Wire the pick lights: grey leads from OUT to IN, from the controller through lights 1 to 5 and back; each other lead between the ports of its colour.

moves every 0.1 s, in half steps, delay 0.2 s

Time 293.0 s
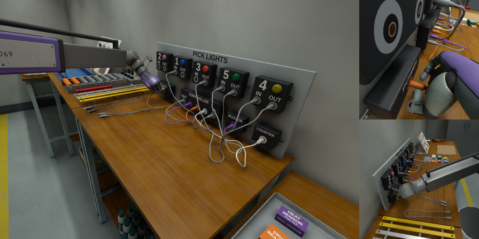C527 R478581490538587531562501422006t517530604i518566605m506535586r491531578l482532569e430534469

R445470455496440505500m500501500
R445474455495436503500
R448480458495436503500
R452486458495434503500
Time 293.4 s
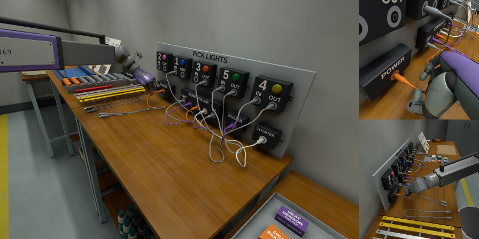C527 R468576483523589539585501447006t517530604i518566605m506536586r491532578l482532570e422528449

R456490457495434503500
R461494456495432503500
R464496457495432503500
R466500457494432502500
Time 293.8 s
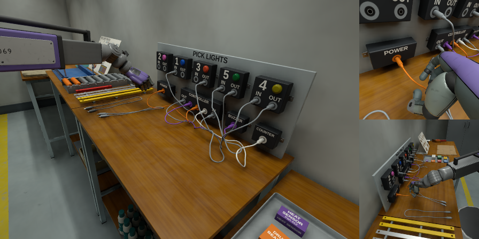C527 R458573476504591542599502488006t517530604i518566605m506536586r491532578l482532570e420526428

R469502458494432502500
R472506459493434500500
R474506457494434499500
R475508459494432499500
